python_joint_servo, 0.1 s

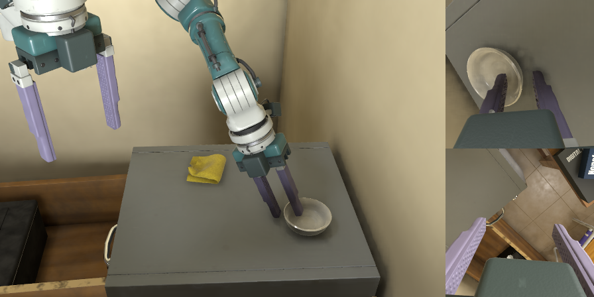R joints 80 20 -75 93 81 -102 71, 347 -61 263, 0 0 -100, 0 -100 0, 80. L joints 45 18 -64 49 29 -54 -30, 470 213 26, 39 15 -91, -84 -33 -42, 30. Torso joints 605. Camera 779 -277 570, -55 59 -59, 73 68 0
right.servo_j([1.392, 0.352, -1.308, 1.627, 1.410, -1.779, 1.235])
right.gripper.move(0.080)
left.servo_j([0.784, 0.322, -1.112, 0.854, 0.498, -0.951, -0.518])
left.gripper.move(0.030)
torso.move(0.605)

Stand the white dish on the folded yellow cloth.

left.servo_j([0.784, 0.323, -1.111, 0.858, 0.497, -0.951, -0.517])
left.gripper.move(0.000)
